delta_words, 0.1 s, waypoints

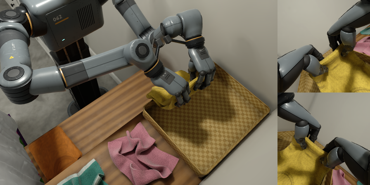R 158 665 363, 31 95 -10, 74 -30 -60, 3, tips 18 40 122, 25 60 125, 6 60 124, -13 54 121. L 222 667 410, 3 94 -33, -46 31 83, 3, tips 16 -35 124, 24 -53 125, 6 -54 126, -13 -49 122. Base. Camera 2010, 2 87 49, 100 -2 0

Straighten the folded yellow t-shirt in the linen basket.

R right 4 down 8 near 6 tipaway 1 close 3t502518492i499485494m500494497r500500499 L right 5 down 7 near 5 tipaway 1 close 3t503473489i499516493m500510496r500501499 B500500500
